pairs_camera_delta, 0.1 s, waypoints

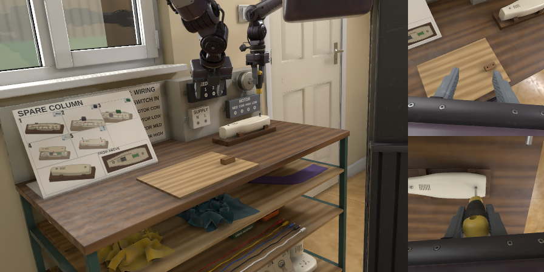R 241 -244 1600, 8 96 27, 71 -24 66, 33. L 14 -130 1084, -6 56 82, 98 -12 16, 55. Base. Camera 1182, -8 -96 -26

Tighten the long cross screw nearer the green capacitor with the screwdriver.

R: position x=+0 y=+3 z=+1 rotation rx=+0.2 ry=+2.2 rz=+1.0 grip=-32 | L: position x=+0 y=+0 z=+0 rotation rx=+0.0 ry=-0.5 rz=-0.3 | base forward=+0 left=+0 turn_left=+0.0
